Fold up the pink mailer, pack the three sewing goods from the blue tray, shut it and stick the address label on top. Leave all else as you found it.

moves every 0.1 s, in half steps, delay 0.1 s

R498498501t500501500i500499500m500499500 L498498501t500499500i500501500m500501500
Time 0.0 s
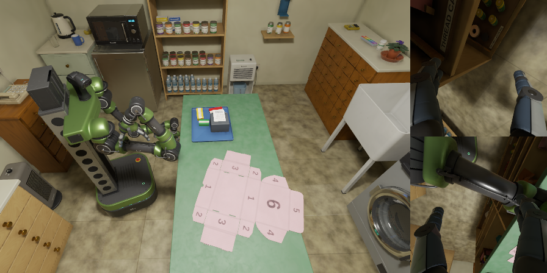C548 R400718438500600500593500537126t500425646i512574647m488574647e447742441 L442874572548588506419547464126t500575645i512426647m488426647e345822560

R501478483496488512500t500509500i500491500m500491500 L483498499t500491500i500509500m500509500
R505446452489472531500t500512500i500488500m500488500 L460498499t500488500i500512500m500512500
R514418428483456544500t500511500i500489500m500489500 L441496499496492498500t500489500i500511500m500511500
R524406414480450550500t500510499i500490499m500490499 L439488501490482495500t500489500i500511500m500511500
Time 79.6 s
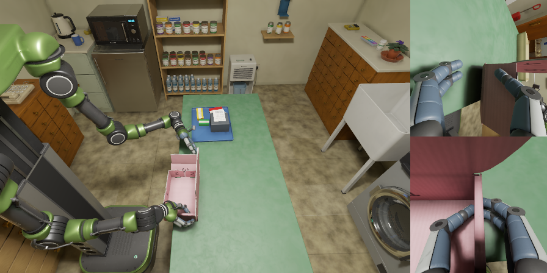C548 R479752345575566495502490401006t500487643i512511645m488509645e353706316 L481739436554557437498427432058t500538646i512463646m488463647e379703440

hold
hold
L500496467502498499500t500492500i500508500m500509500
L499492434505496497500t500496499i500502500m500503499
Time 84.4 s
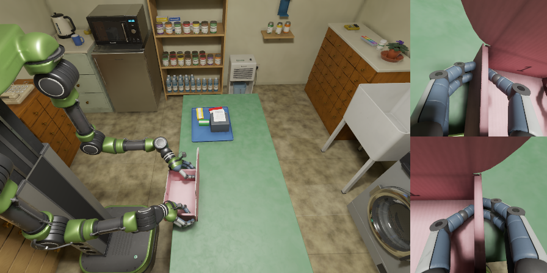C548 R479752345575566495502490401006t500487643i512511645m488509645e353706316 L480749405577561481497474403015t500518644i512488644m488483645e353706427

L500508500526500500500t500501500i500499500m500499500
L499508498538498500500t500502500i500498500m500498500
L501510497542498499500
L502508496543498501500
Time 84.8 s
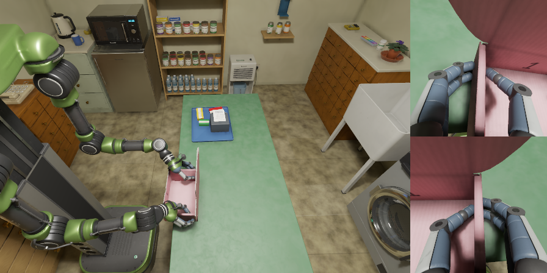C548 R479752345575566495502490401006t500487643i512511645m488509645e353706316 L480750404577563494498493400021t500521644i512485645m488482645e352706427

L503506498542500499500
L502504499531500500500
L503502501i500502499
Lt500498499
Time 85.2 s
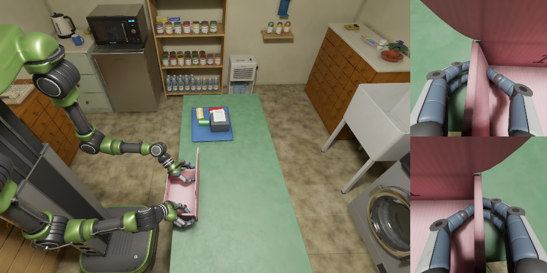C548 R479752345575566495502490401006t500487643i512511645m488509645e353706316 L480750404577563506498512401022t500522644i512483645m488481645e352706427

Lt500497499i500503499
Li500504499
Lt500496499
L504504502496500500500t500503502i500497502m500501502
L502502503489500502500
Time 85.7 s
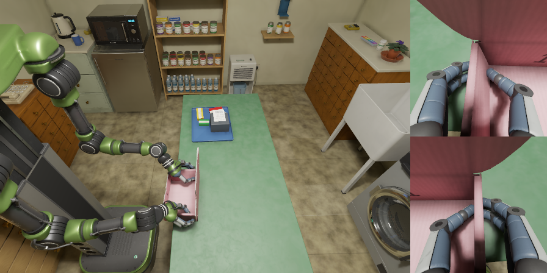C548 R479752345575566495502490401006t500487643i512511645m488509645e353706316 L480750404577563506498512401023t500522644i512483645m488481645e352706427

L502502503482500502500t500503501i500497501m500502501
L502500503479500501500m500504500
L504500502477500500500m500505500
L504500502477500500500
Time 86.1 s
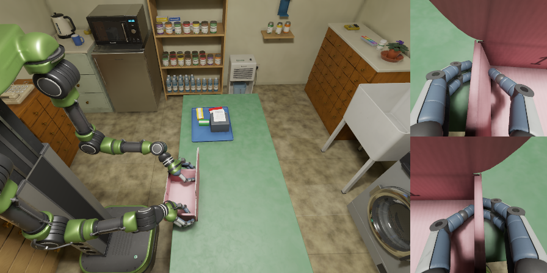C548 R479752345575566495502490401006t500487643i512511645m488509645e353706316 L480750404577564499498500400027t500526646i512480646m488484646e352706427

L504500502477500500500t500499500m500505500
L502500503478500499500t500488497i500508498m500508497
L502500503478500499500t500476491i500517494m500517493
L502500503478500502500t500468485i500523490m500524488
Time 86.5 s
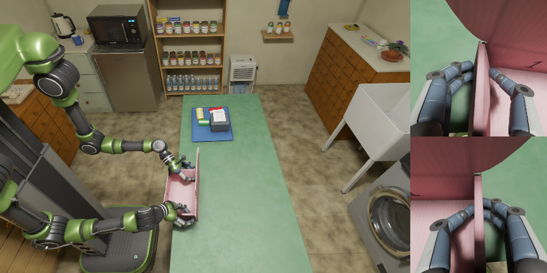C548 R479752345575566495502490401006t500487643i512511645m488509645e353706316 L480750405577563490498487401018t500521644i512486645m488485647e352706427

L503500501478500502500t500474487i500518492m500525487
L501498502477500500500t500473487i500517492m500527486
L500498500481500500500t500475488i500516493m500527487
Lt500477489
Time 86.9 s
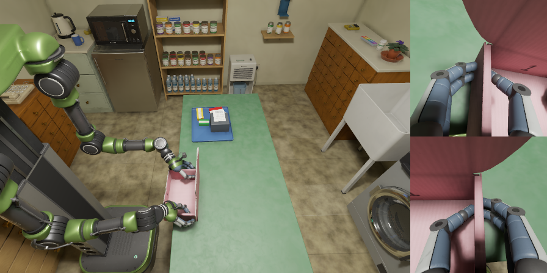C548 R479752345575566495502490401006t500487643i512511645m488509645e353706316 L480750405576562483498475403007t500513642i512492643m488488645e353706427

Lt500482491m500526487
Li500514494m500528486
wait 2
L500500493512502500500t500491496i500507497m500514494
L499500491526502500500t500499500i500499500m500500501
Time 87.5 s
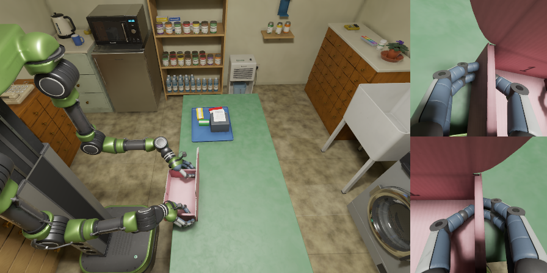C548 R479752345575566495502490401006t500487643i512511645m488509645e353706316 L480750406576562483498475403005t500513642i512493643m488489645e353706427

L501502490539500499500t500501500i500498500m500498500
L501502490544500498500t500502500m500498500
L502502492544500498500i500501499
L500504493542500499500t500501500
